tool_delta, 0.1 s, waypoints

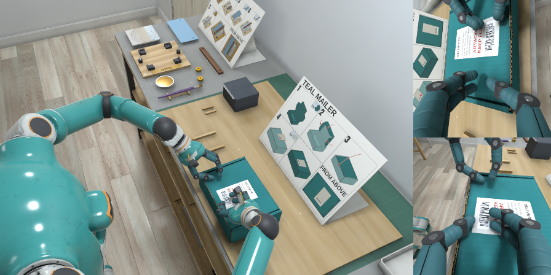R 70 984 634, -33 61 72, 87 -9 48, 21, tips 0 -19 146, 12 19 147, -12 19 147. L 26 983 738, 65 74 -18, -75 58 -32, 13, tips 0 15 145, 12 -15 147, -12 -15 146. Base. Camera 1091, 0 74 68, 100 0 0

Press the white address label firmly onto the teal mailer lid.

R516480488501500500499t500500500i500500500m500498500 L503491488500499500512t500512503i500501499m500500500 B500500500
